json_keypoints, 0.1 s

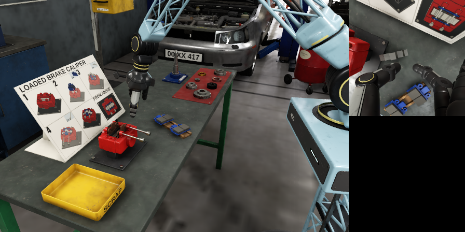R 742 -268 89, 18 7 -98, 11 -99 -5, 27, tips 0 -26 176, 30 124 158, 0 24 178, -30 122 159. Base. Camera 468 720 620, 9 -87 -48, -99 -11 2
{"arm": {"points": [719.8, -276.1, 206.4, 739.1, -244.8, 89.7, 744.1, -291.6, 87.5], "thumb": [0.0, -26.4, 176.1], "index": [30.3, 124.0, 157.7], "middle": [0.0, 24.0, 178.1], "ring": [-30.3, 122.3, 159.1]}, "base": [0.0, 0.0, 0.000]}

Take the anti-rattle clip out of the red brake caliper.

{"arm": {"points": [711.4, -257.2, 190.7, 734.9, -217.4, 77.4, 747.6, -263.1, 74.0], "thumb": [0.0, -27.0, 176.0], "index": [30.3, 124.9, 157.0], "middle": [0.0, 24.3, 178.1], "ring": [-30.3, 125.2, 156.4]}, "base": [-0.1, 0.0, 0.000]}
